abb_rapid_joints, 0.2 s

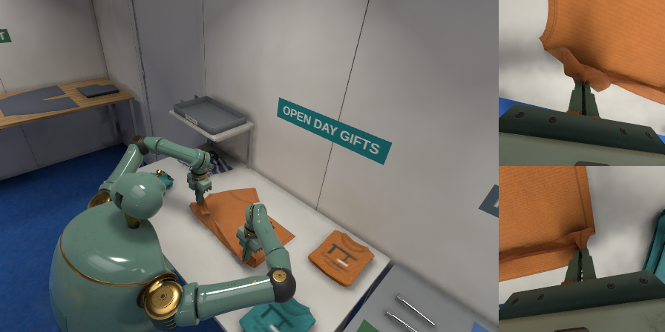R joints 117 36 -95 104 -111 114 27, 499 -150 57, -19 -1 -98, 4 -100 0, 4. L joints -45 139 79 110 150 -111 -69, 488 170 141, -5 0 -100, 13 -99 -1, 3. Torso joints 154. Base. Camera -9 -687 997, 56 61 -56, 76 -65 5
T_ROB_R: MoveAbsJ [116.6,36.3,-94.9,103.8,-111.4,113.8,27.4], vmax, fine, tool0;
T_ROB_R: g_MoveTo 3.9;
T_ROB_L: MoveAbsJ [-45.0,139.0,79.2,110.2,149.9,-111.0,-69.2], vmax, fine, tool0;
T_ROB_L: g_MoveTo 3.1;
Set_torso [154.4];
Set_base [0.0,0.0,0.0];

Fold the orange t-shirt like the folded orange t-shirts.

T_ROB_R: MoveAbsJ [116.3,34.2,-96.2,98.8,-109.9,115.4,23.6], vmax, fine, tool0;
T_ROB_R: g_MoveTo 1.3;
T_ROB_L: MoveAbsJ [-48.9,139.4,80.2,108.0,144.3,-109.8,-72.7], vmax, fine, tool0;
T_ROB_L: g_MoveTo 1.5;
